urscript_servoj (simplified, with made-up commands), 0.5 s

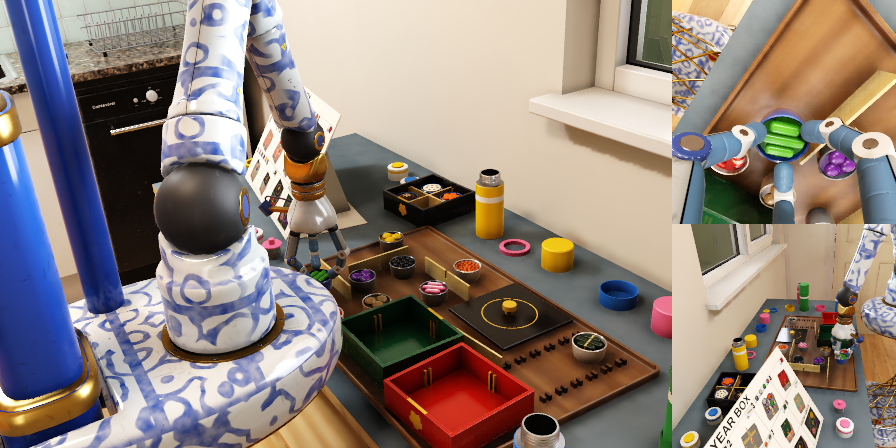R joints -57 38 -12 123 19 21 20, 321 274 78, 1 0 -100, 99 16 1, 36, tips 0 -26 146, 23 12 146, -24 13 146. Torso joints 556. Base. Camera -146 -795 725, 39 81 -43, 88 -47 -8
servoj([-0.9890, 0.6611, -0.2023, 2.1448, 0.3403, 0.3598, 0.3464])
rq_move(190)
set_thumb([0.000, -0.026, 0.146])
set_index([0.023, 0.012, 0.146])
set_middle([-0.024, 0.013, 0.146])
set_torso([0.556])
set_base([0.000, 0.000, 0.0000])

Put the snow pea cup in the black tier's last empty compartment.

servoj([-0.9384, 0.5929, -0.2991, 2.0881, 0.3410, 0.5042, 0.4151])
rq_move(216)
set_thumb([0.000, -0.020, 0.144])
set_index([0.012, 0.007, 0.142])
set_middle([-0.013, 0.008, 0.142])
